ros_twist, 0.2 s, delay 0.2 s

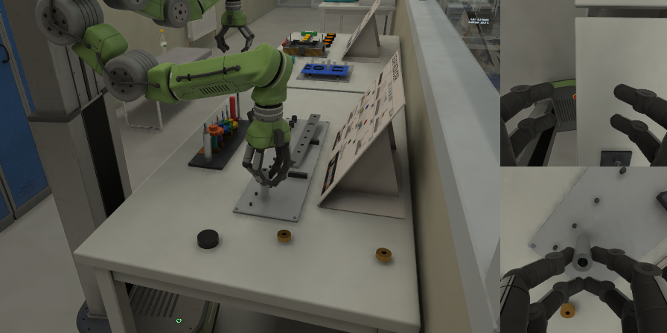R 465 -263 71, 0 0 -100, 83 55 0, 12, tips 18 -15 146, 18 14 146, -18 6 143, -18 -6 144. L 276 510 170, 0 0 -100, 98 -19 0, 59, tips 18 38 138, 18 -37 138, -18 -38 138, -18 38 138. Base. Camera 528 -1045 544, -12 86 -49, 99 12 -3

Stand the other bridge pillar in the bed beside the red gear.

right_twist: {linear: {x: -0.030, y: 0.117, z: 0.043}, angular: {x: 0.03, y: 0.02, z: 0.57}}
right_gripper: {position: 0.000}
right_thumb: {thumb_x: 0.000, thumb_y: 0.000, thumb_z: 0.000}
right_index: {index_x: 0.000, index_y: 0.000, index_z: 0.000}
right_middle: {middle_x: 0.000, middle_y: 0.000, middle_z: 0.000}
right_ring: {ring_x: 0.000, ring_y: 0.000, ring_z: 0.000}
left_twist: {linear: {x: 0.000, y: 0.000, z: 0.000}, angular: {x: 0.00, y: 0.00, z: 0.00}}
left_gripper: {position: 0.059}
left_thumb: {thumb_x: 0.000, thumb_y: 0.000, thumb_z: 0.000}
left_index: {index_x: 0.000, index_y: 0.000, index_z: 0.000}
left_middle: {middle_x: 0.000, middle_y: 0.000, middle_z: 0.000}
left_ring: {ring_x: 0.000, ring_y: 0.000, ring_z: 0.000}
cmd_vel: {linear: {x: 0.000, y: 0.000}, angular: {z: 0.00}}
